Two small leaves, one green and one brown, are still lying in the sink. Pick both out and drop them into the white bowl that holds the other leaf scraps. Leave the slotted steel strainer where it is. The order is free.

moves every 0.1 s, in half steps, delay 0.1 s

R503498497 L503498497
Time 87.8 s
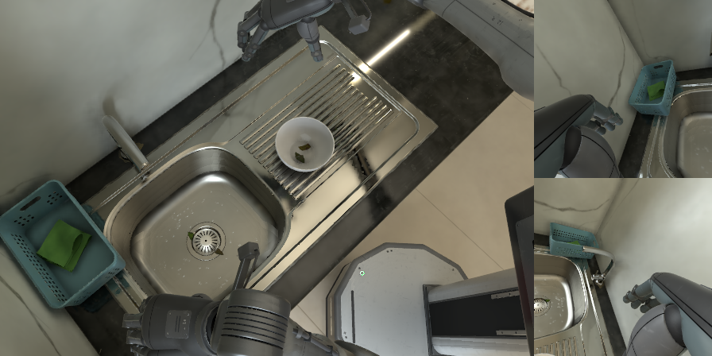C569 R514662374500600500400500503115t518487647i525624648m505625649r485625645l467623622e588658423 L475678257500600500600500497114t518513647i525376648m505376649r485375645l467377622e547690231

Rm500498500
Ri497500500m500477498r500488501l500497501
Ri495500500m500448482r500451492l502474508
Ri494500499m502437454r502431465l507437495
Rm503457450r503444438l509430461
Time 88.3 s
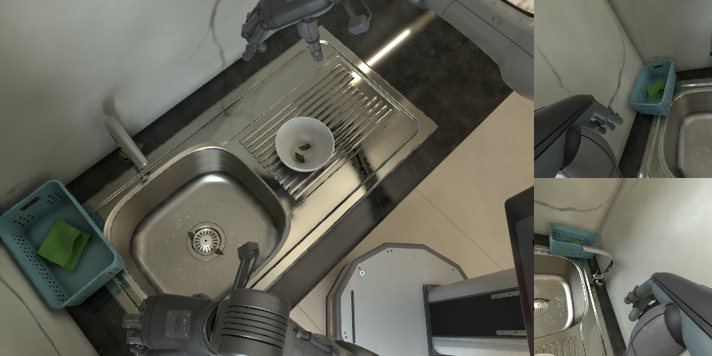C569 R514662374500600500400500503097t518487647i521623648m504581637r485587641l468603629e588658423 L475678257500600500600500497114t518513647i525376648m505376649r485375645l467377622e547690231

Ri498502499m502483467r503476447l506457446
Rl501490460
Rm500499493l500501486
Ri499500500m500500494r500500498l500502494
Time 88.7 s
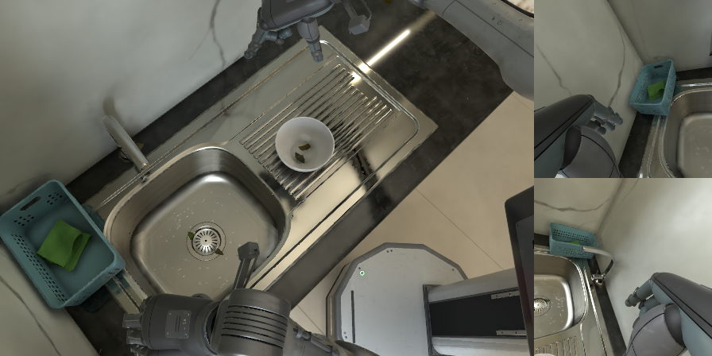C569 R514662374500600500400500503082t518487647i518621649m507552594r488548580l474545575e588658423 L475678256500600500600500497114t518513647i525376648m505376649r485375645l467377622e547690231

R497506494501498499500t500503501i500496500
R488520487501494499500t500507501i500493500m500500499
R474542478504490496500t500510501i500491500 L502498496501500501500
R460564469506486495500t500510500i500491500
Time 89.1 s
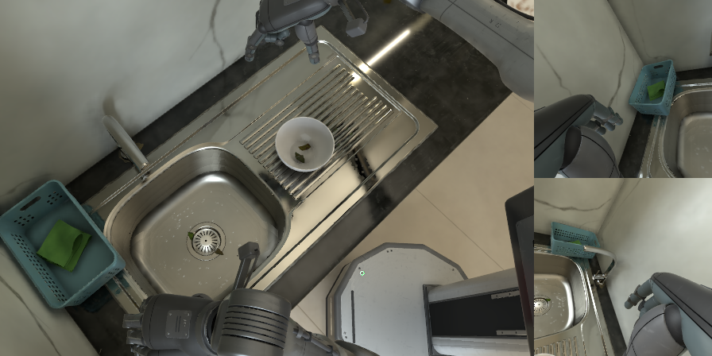C569 R513664374501600500400501502073t518493648i518614649m507552588r488548579l474547572e587660421 L475678256500600500600500497114t518513647i525376648m505376649r485375645l467377622e547690231

R448582458509482495500t500510500i500490500
R440596449510478493500t500510500i500490498 L500498497501500501500
R437604444510476493500t500510500i500490492 L500498497
R436608442509476492500t500510495i500490486 L500498497500500503500
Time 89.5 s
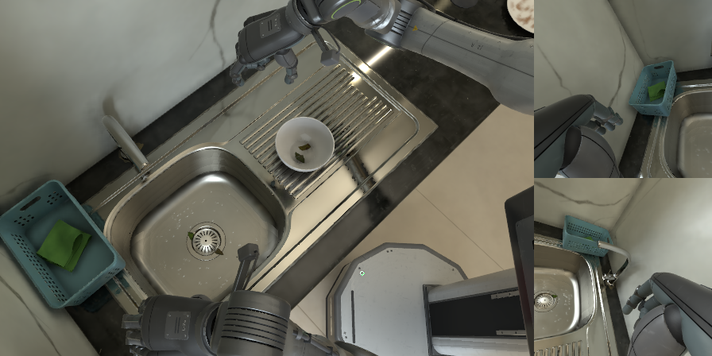C569 R504677368504600505400505491052t518506648i518600648m507552589r488548579l474547572e578676409 L474678256499600500600501497114t518513647i525376648m505376649r485375645l467377622e547690231

R436608442510478493500t500510488i501491484 L500498497500500503500
R437608444510478493500t500509484i501492489 L500498497
R437608441509478495500t501507485i502491495 L499498499503502503500
R437608441509476495500t501508491i501491499 L497498497
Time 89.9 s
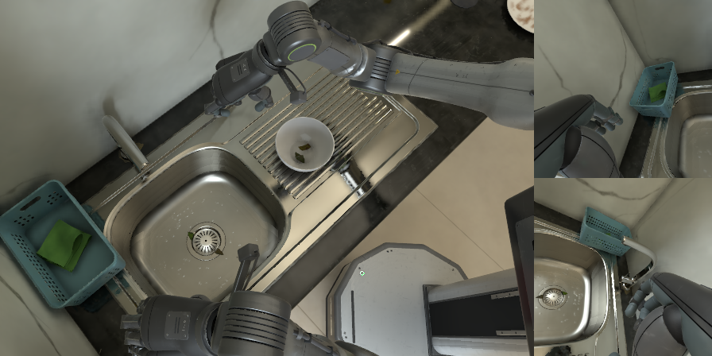C569 R493695359509599510403510479032t519520634i519587630m507552589r488548579l474547572e571693389 L474678256498600500600502497114t518513647i525376648m505376649r485375645l467377622e547691231

R437608441509476498500t501509497i501495500 L497498497501502504500
R436608442509478498500t501510499i501495500 L496498496
R436608442507478499500t501507500 L497498497501500504500
R436608442507478499500t500502500i500497500
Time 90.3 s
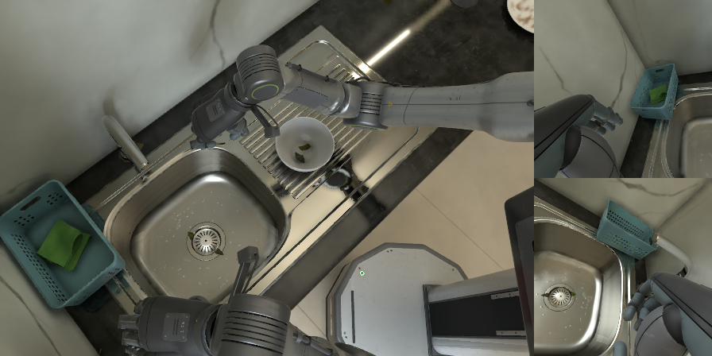C569 R483713350510598515407515467017t520531628i521579630m507552589r488548579l474547572e567703371 L473678256496600501600504496114t518513647i525376648m505376649r485375645l467377622e547691231

R437606441506478500500t500501500 L499498496
R439606439506478500500t500502500 L499498496503500503500
R439606439506478503500t500499499i500498499 L499498496
R440608438506478503500t500502499i500496499m500500498r500500498l501500498 L497498497501502504500
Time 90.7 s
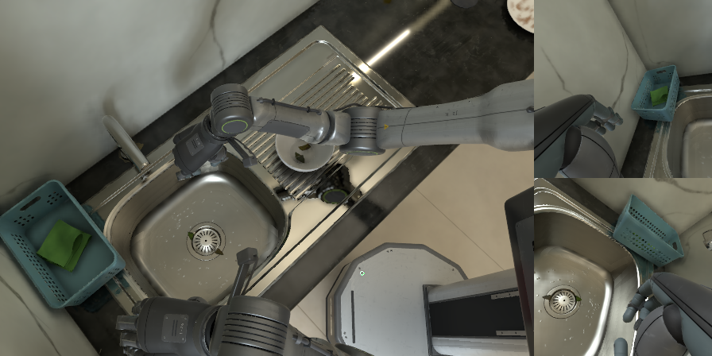C569 R472731341510598519412518456013t520534628i521577630m507552588r488548579l474547572e564707357 L472678256495600502600505496114t518513647i525376648m505376649r485375645l467377622e547691230

R443608438504478504500t500501500i500499500m500501500r500501500l501500499
R446608438504478504500t500501500i500499500 L499498499
R452612439501476507500t501501500i500502500m500500501r500500501 L500498497501500501500
R457614439501476510500i500501500 L499498496503500503500
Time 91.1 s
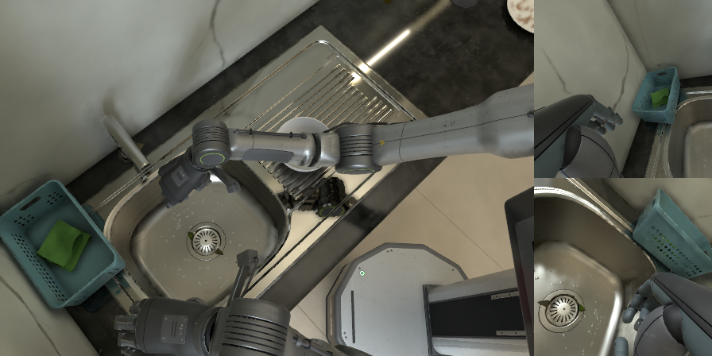C569 R462749331508597522418519446012t520535628i521575629m507552588r488548578l475547571e560707345 L471678256493600502600507495114t518513647i525376648m505376649r485375645l467377622e548692230

R466616442499476514500 L499498496
R475620447498476518500
R486616453498478521500 L500498497500500503500
R499608463495480524500
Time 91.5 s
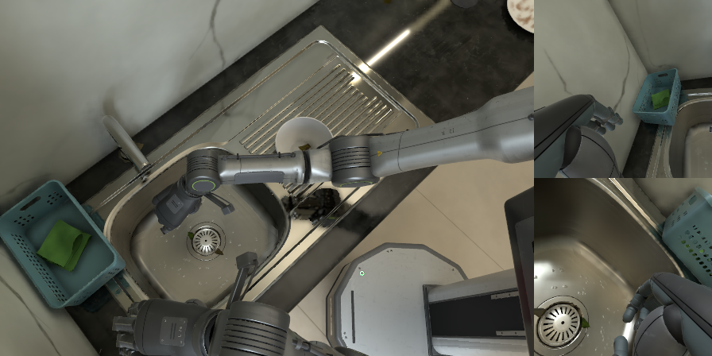C569 R456769321499597522426514435011t521535628i521576629m507552588r488548579l475547571e557705337 L470678256492600503600508495114t518513647i525376648m505376649r485375645l467377622e548692229

R508590473495484521500
R513568485495488518500
R512542492497492514500
L501498499
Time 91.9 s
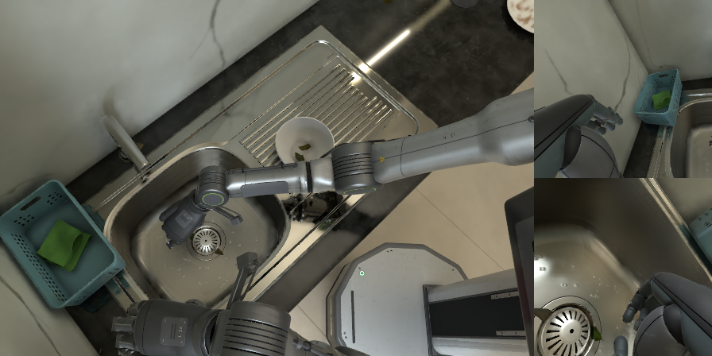C569 R456783317487597520431505428011t521535628i521576629m507552588r488548579l475547571e559707334 L470678255491600503600509495114t518513647i525376648m505376649r485375645l467377622e548692229

hold
L501498499
hold
hold
hold
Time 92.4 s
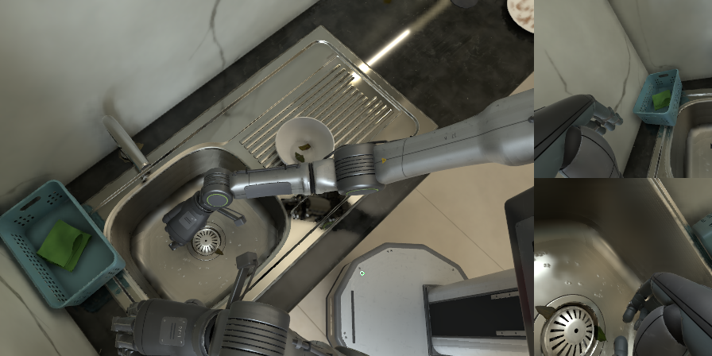C569 R456785317484597519432503427011t521535628i521576629m507552588r488548579l475547571e561709334 L470678255491600503600509495114t518513647i525376648m505376649r485375645l467377622e548692229

hold
R504494499 L504496499
L506496497
R506494497
R504494499
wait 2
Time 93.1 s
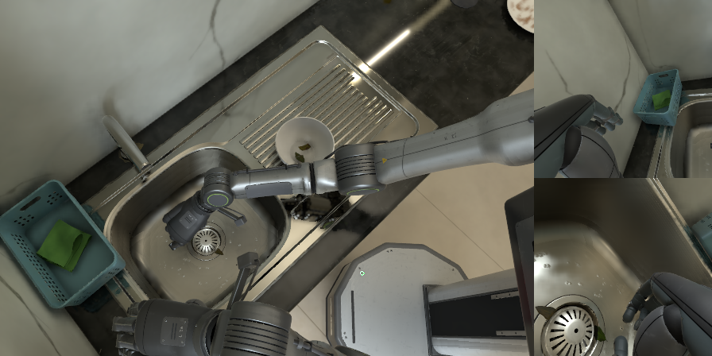C569 R456785317484597519432503427011t521535628i521576629m507552588r488548579l475547571e562709334 L470677255491600503600509495114t518513647i525376648m505376649r485375645l467377622e548692229

hold
R503522500499500501500
R503544500498500504500
R501558501
R500552500500500506500
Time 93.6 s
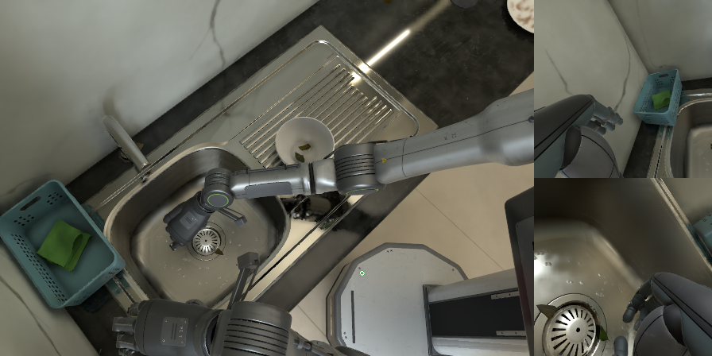C569 R456788317484597518432502427011t521535628i521576629m507552588r488548579l475547571e560708334 L471677255491600503600509495114t518513647i525376648m505376649r485375645l467377622e548692229

R503540500500500506500
R504530499500500506500
R507524499500500508500
R504518499500502508500
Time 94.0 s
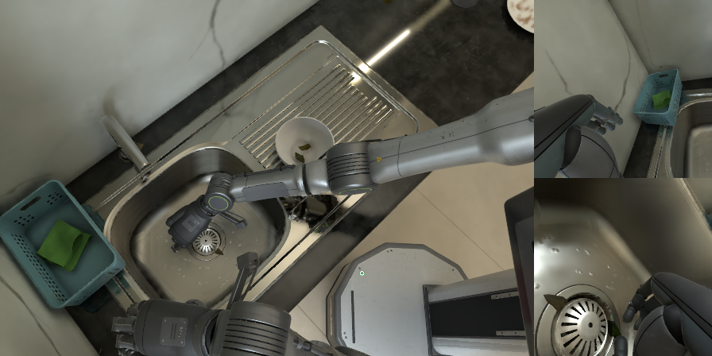C569 R456796317481597518432500427011t521535628i521576629m507552588r488548579l475547571e556703333 L470678255491600503600509495114t518513647i525376648m505376649r485375645l467377622e548692229

R508512500
Rt499500501
Rt500502502i500499502
Rt500504502i500497502
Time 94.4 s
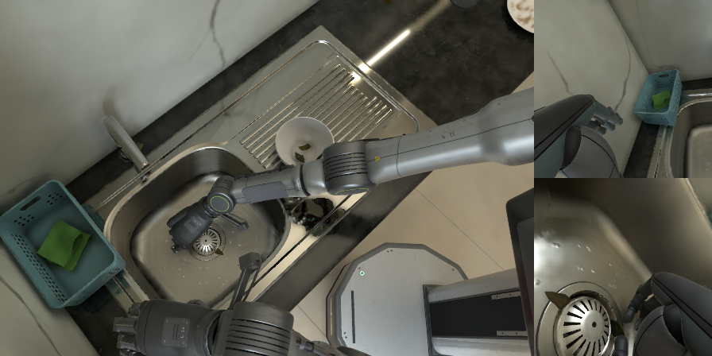C569 R455798317477596518431497428010t521536626i521575628m507552588r488548579l475547571e553700331 L471677255491600503599509495114t518513647i525376648m505376649r485375645l467377622e548692230

hold
R513508502t500498501i500497501
Ri500496501
hold
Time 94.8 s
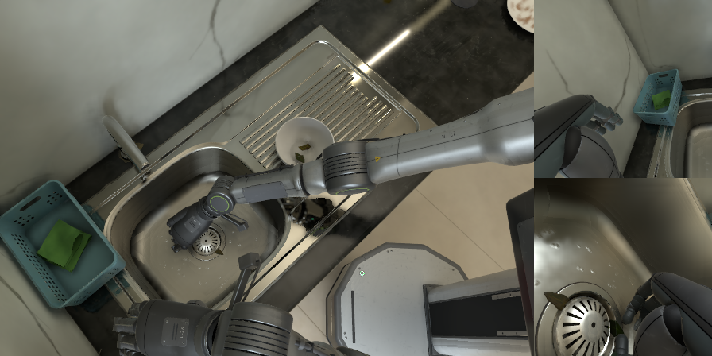C569 R455798317477596517431497428007t521538627i521573629m507551588r488548579l475547571e552700331 L471677255491600503599509495114t518513647i525376648m505376649r485375645l467377622e548692229

Ri500497501
Ri500497502
hold
Ri500497502
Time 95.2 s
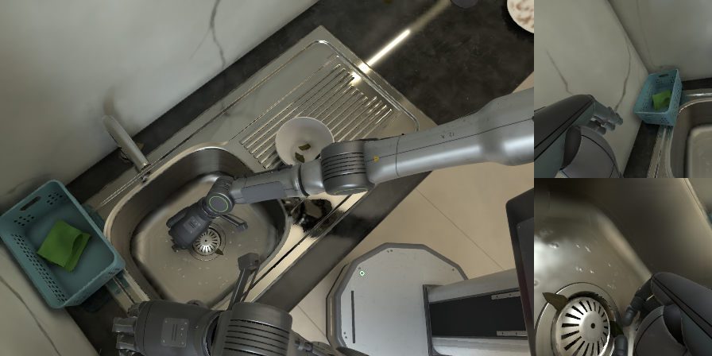C569 R454798316477596517431497428006t521536627i522568628m507551588r488548579l475547571e552699331 L471677255491600503600509495114t518513647i525376648m505376649r485375645l467377622e548692229

Ri500497502
Ri500497502
Ri500497502
Ri500497502
Ri500497502
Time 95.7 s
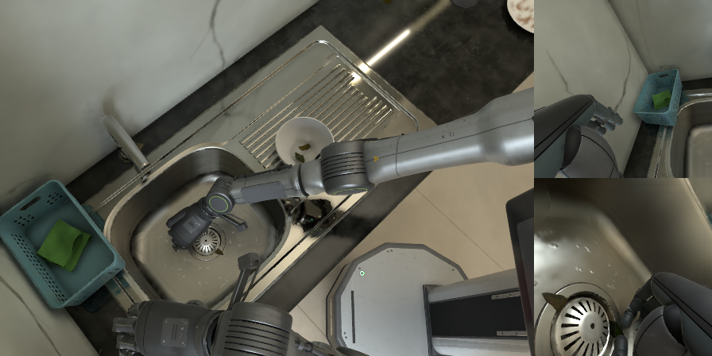C569 R454798316477596517431497428005t522536627i522565628m507551588r488548579l475547571e551699331 L471677255491600503600509495114t518513647i525376648m505376649r485375645l467377622e548692229

Ri499502501
Rt499502500i500500501m500500499r500500499l500500499
Rt499503500i500499500m500500496r500500496l500500497
R514504501
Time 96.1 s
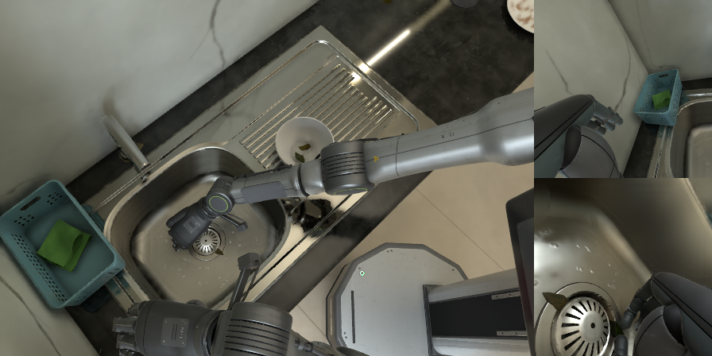C569 R454798317477596518431497428004t522537626i522565628m507552587r488548578l475547570e551699331 L471677255491600503599509495114t518513647i525376648m505376649r485375645l467377622e548692229

R514496501502498496500m500500496r500500496l501501497
R511490500m500500496r500500497l501501497
R511484500500500494500t500502500i500497500m500500496r500500497 L501498499
R510478499t500503500m500500496r500501497l500500497
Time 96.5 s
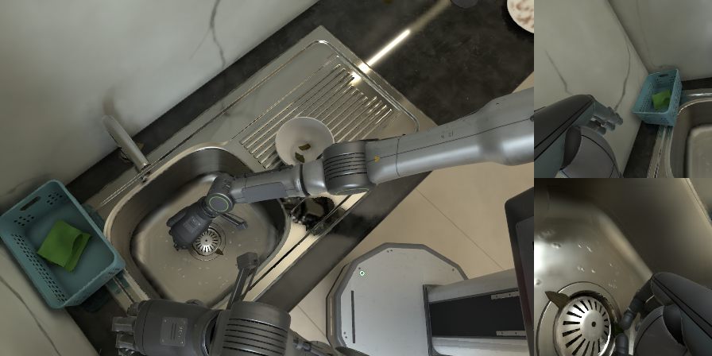C569 R455798317479596518431499427001t521539627i523563628m508552581r488548573l475548566e553701332 L470678255492600503600509495114t518513647i525376648m505376649r485375645l467377622e548692229

R507474499500500497500i500497500m500500497r500501497
R507474499t500504499i500497499m500501497l500501498
R504476499501500499500t500504499i500496499r499501498
R503478500i501496499r499502499l500501499
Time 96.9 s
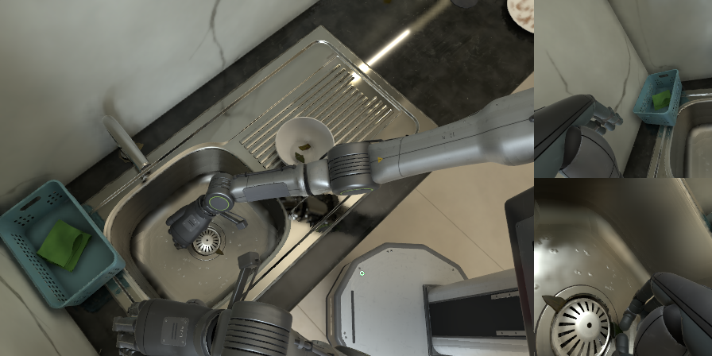C569 R455795317481596518431500427000t521539628i523562629m508552577r489549570l475548563e557705333 L471677255491600503600509495114t518513647i525376648m505376649r485375645l467377622e548692230

R500480500t500504499r499502499
R496478501t500505499i501495498r500501499
R493476504
R490472504
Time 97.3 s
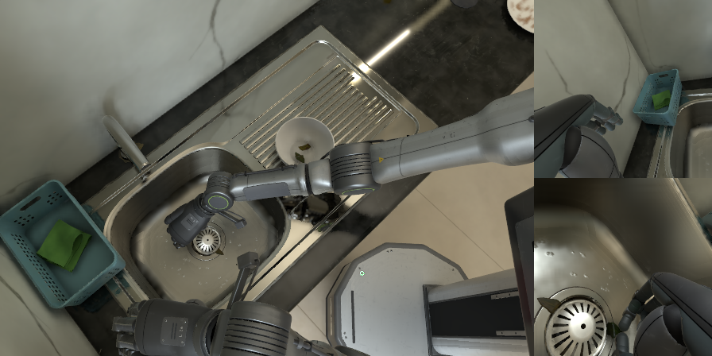C569 R455792317481597518431500427000t521540628i523562631m508553577r488550568l474549562e558706333 L471677255491600503600509495114t518513647i525376648m505376649r485375645l467377622e548692230

R490468504500500503500
R494470503
hold
R501488501
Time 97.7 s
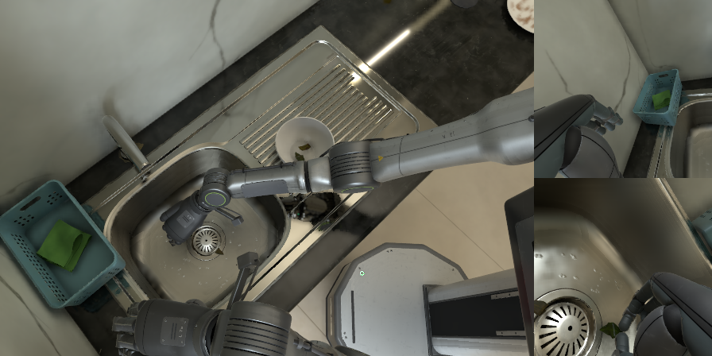C569 R453788318480596518431500427000t521540628i523562631m508553577r488550568l474549562e558705334 L470677255491600503600509495114t518513647i525376648m505376649r485375645l467377622e548692230

hold
hold
hold
R503474497502498496500
R501448499503496494500
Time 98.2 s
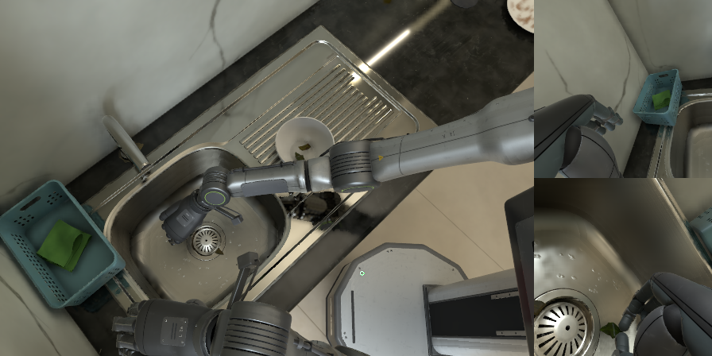C569 R452787318480596518431499427000t521540628i523562631m508553577r488550568l474549562e558706335 L470677255491600503600509495114t518513647i525376648m505376649r485375645l467377622e548692230

R503414506505496490500
R508392517505494490500
R514378533506494492500
R522374545
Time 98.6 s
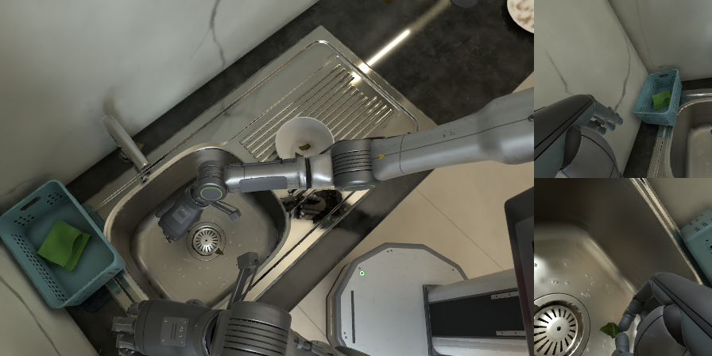C569 R453777319483597520433503426000t521540628i523562631m508553577r488550568l474549562e559707336 L471677255492600503600509495114t518513647i525376648m505376649r485375645l467377622e548692230

R532376555503496497500
R539378560503496500500
R548384564501498504500
R557388565501498507500
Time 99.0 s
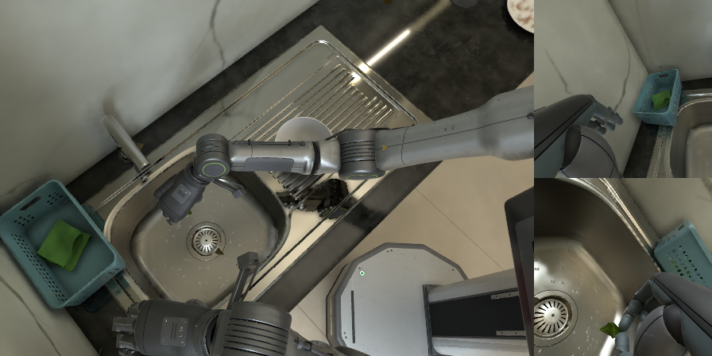C569 R457757327484596521435506424000t521541628i523562631m508553577r488550568l474549562e563709344 L471677255492600503600509495114t518513647i525376648m505376649r485375645l467377622e548692229

R571394565501500510500
R581400561501498516500
R595410559501500521500
R605420555500500524500
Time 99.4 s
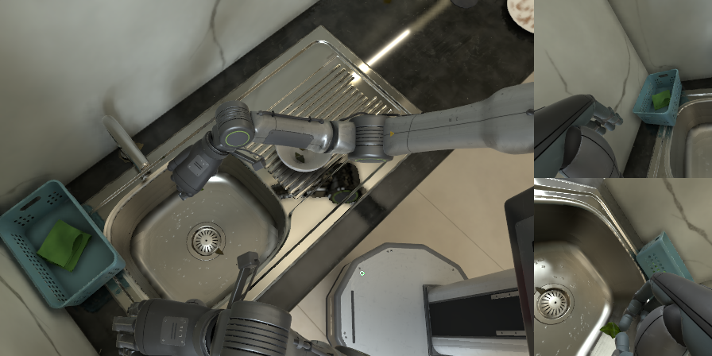C569 R466739338478595522435502424000t521541628i523562631m508553577r488550568l474549562e572713356 L471677255492600503600509495114t518513647i525376648m505376649r485375645l467377622e548692229

R617430550500502527500
R623440545500504530500
R631450539499504534500
R634458537500506535500
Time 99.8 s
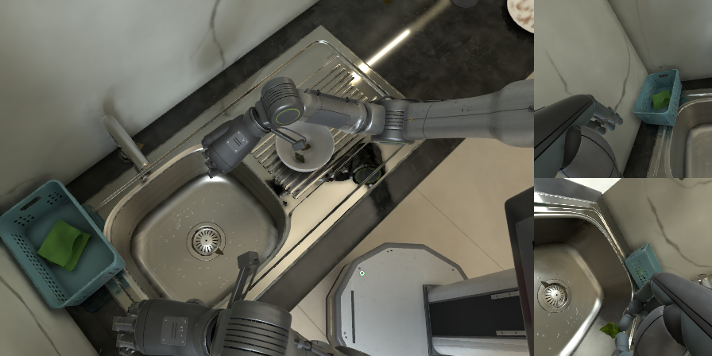C569 R483727347463590522435492425000t521541628i523562631m508553577r488550568l474549562e590719370 L471677256492600503600509495114t518513647i525376648m505376649r485375645l467377622e548692229

R639466535499504537500
R640474534497506535500
R642486535499504534500
R639498535497504532500
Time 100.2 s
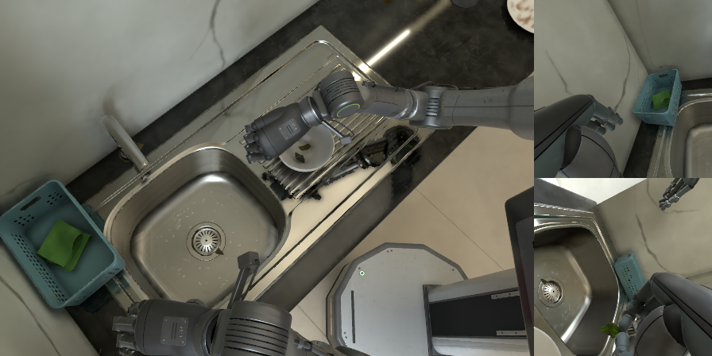C569 R504720353446581523436478427000t521541628i523562631m508553577r488550568l474549562e618721384 L471677256492600503600509495114t518513647i525376648m505376649r485375645l467377622e548692229

R629512534500504530500
R613522529499504525500
R587526521499504520500
R562524514499502514500
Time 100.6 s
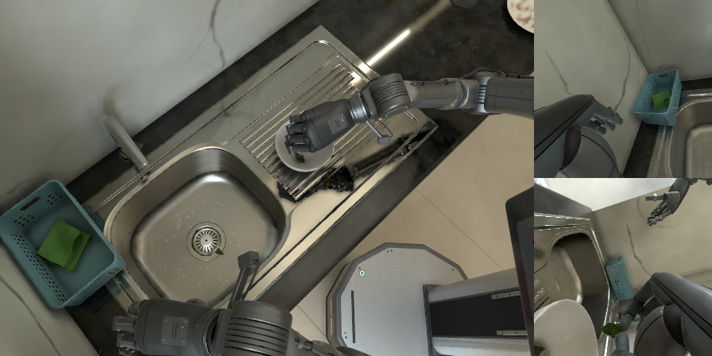C569 R525721359434571524438467428000t521541628i523562631m508553577r488550568l474549562e650717391 L471677256491600503600509495114t518513647i525376648m505376649r485375645l467377622e548692229

R537516507500502508500t499499503i499503502m500500502r500499502l501499502
Rt498487508i497520508m500497505r500497504l501498505
Rt499478511i496531509m500500507r500498508l501498507
R503500500t498479508i497527507m500500505r500500505l500499506
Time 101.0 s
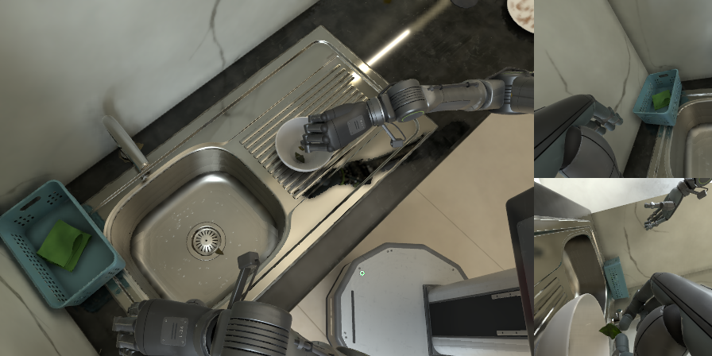C569 R532724360430567524440463429005t520537632i521568635m508552579r488549571l475548564e663715390 L471677255491600503600509495114t518513647i525376648m505376649r485375645l467377622e548692229

Rt496487504i498514502m500501507r500500505
Rl500500502
Rt498499500
hold
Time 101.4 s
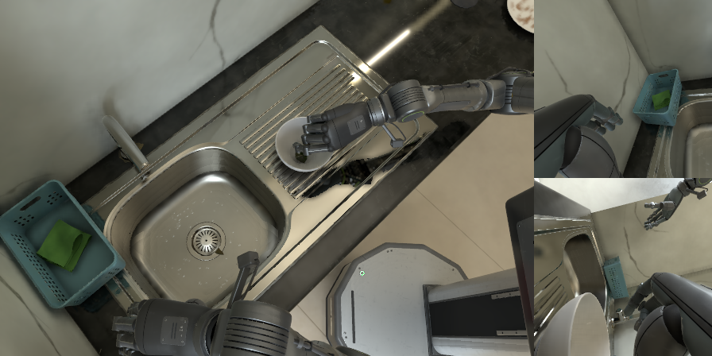C569 R532724361430567525440463429040t516516640i518595641m508552588r488548578l475547571e663715390 L471677256491600503600509495114t518513647i525376648m505376649r485375645l467377622e548692229

Rt502500499
hold
Rt502500500
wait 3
R502498496
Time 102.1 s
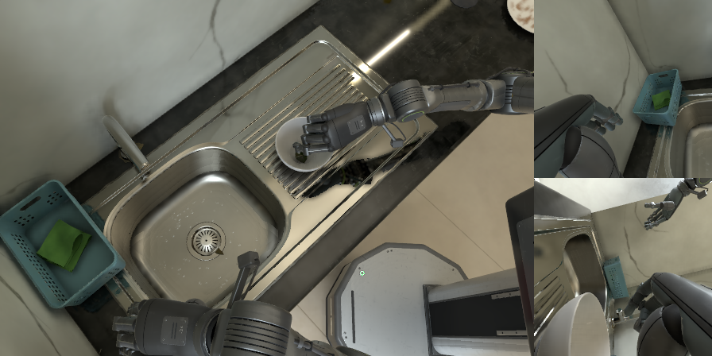C569 R532724361430567525440463429040t518516640i518595641m508552589r488548578l475547571e663715390 L471677256491600503600509495114t518513647i525376648m505376649r485375645l467377622e548692229

hold
hold
hold
R482486489500496494500t500501497i500499497
R458474479498492486500t501505491i501495491
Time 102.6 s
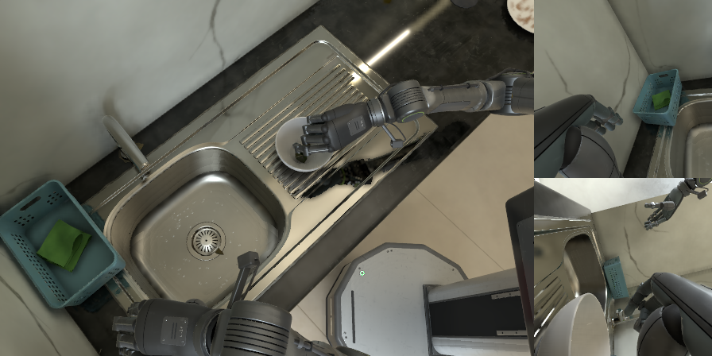C569 R532724360430567525440463429040t518516640i518595641m508552589r488548578l475547571e663715390 L471677255491600503600509495114t518513647i525376648m505376649r485375645l467377622e548692229

R426468464494486476500t502508489i502492490
R406470454493484469500t502509492i502491493
R392482447492482461500t501510497i501491498
R386496444493480457500t501508499i501494499
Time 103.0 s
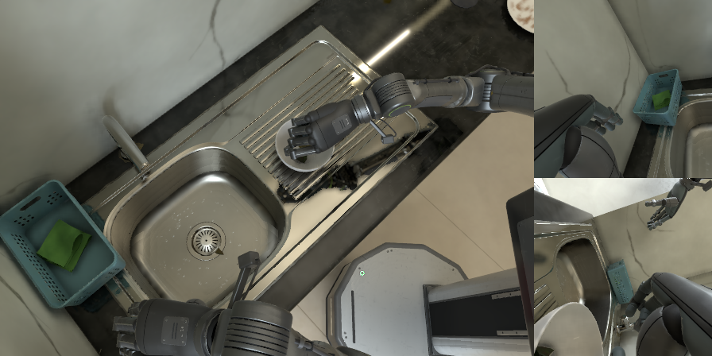C569 R523721356436575519440468427027t520525629i520586630m508552589r488548578l475547571e645717392 L471677256491600503600509495114t518513647i525376648m505376649r485375645l467377622e548692229

R386514444493480454500i501495500
R389526447492480453500t500501500i500495500
R390538449492480453500
R393548449491480454500t500501500i500498500
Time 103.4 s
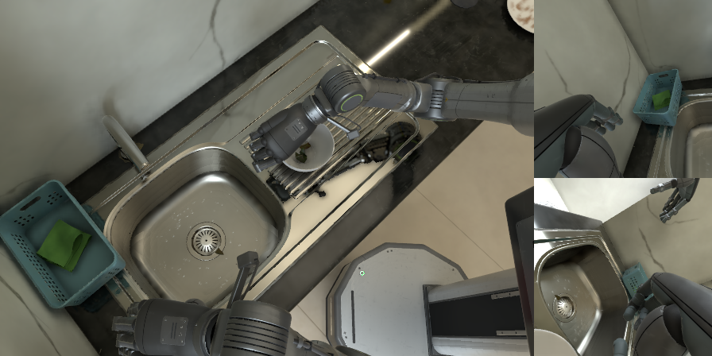C569 R505724347455589510442479421015t520533628i521578630m508552589r488548578l475547571e612719385 L470677256491600503600509495114t518513647i525376648m505376649r485375645l467377622e548692229

R397556445492482456500
R405564441490484457500t500502499i500497499m500500499l500500499
R415568437493486460500t500501500i500500499m499500500l501500500
R426574432493488463500i500501500
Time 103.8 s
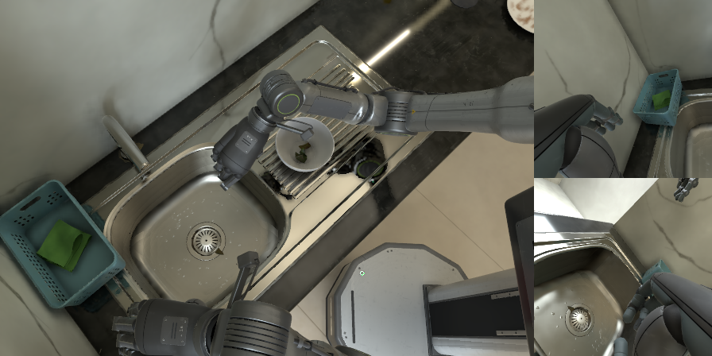C569 R488734339479598502446490416013t520534628i521576630m508552588r488548578l475547571e586716372 L470678255491600503600509495114t518513647i525376648m505376649r485375645l467377622e548692229

R437582425496490466500t500501500
R447590421496492469500
R457598418497494473500
R470604414498496477500
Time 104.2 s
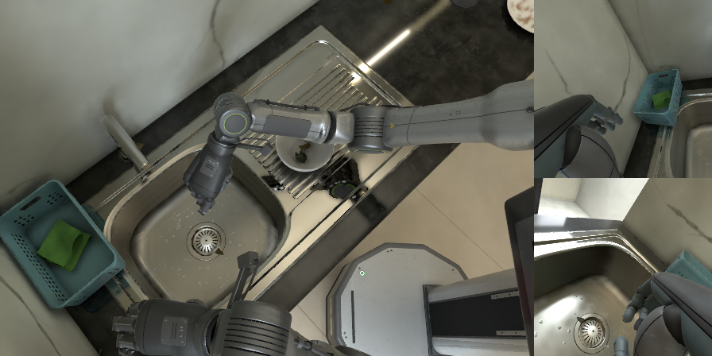C569 R477747327501600497451497413012t520535628i521577630m507552588r488548578l475547571e568710358 L471677255491600503600509495114t518513647i525376648m505376649r485375645l467377622e548692229

R481612414499498482500
R492618420499502487500
R500622429500504494500
R506618448500508500500
